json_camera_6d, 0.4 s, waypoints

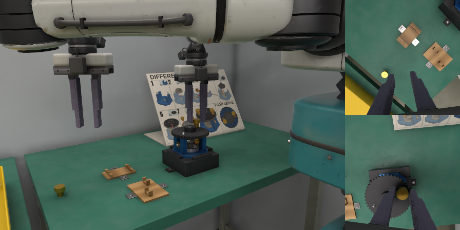R 75 9 863, 2 97 23, 95 -9 31, 32. L -207 17 673, 1 97 23, 100 1 -8, 34. Base. Camera 351, -1 -97 -23
{"right": {"position": [0.075, 0.009, 0.863], "rotation": [-0.326, -0.208, 0.922, 0.945, -0.090, 0.314], "gripper": 0.032}, "left": {"position": [-0.207, 0.017, 0.673], "rotation": [0.080, -0.229, 0.970, 0.997, 0.008, -0.080], "gripper": 0.034}, "base": [0.000, 0.000, 0.000]}

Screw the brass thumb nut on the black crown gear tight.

{"right": {"position": [0.076, 0.009, 0.862], "rotation": [-0.931, -0.061, 0.359, 0.363, -0.218, 0.906], "gripper": 0.032}, "left": {"position": [-0.208, 0.018, 0.673], "rotation": [0.080, -0.229, 0.970, 0.997, 0.008, -0.080], "gripper": 0.034}, "base": [0.000, 0.000, 0.000]}
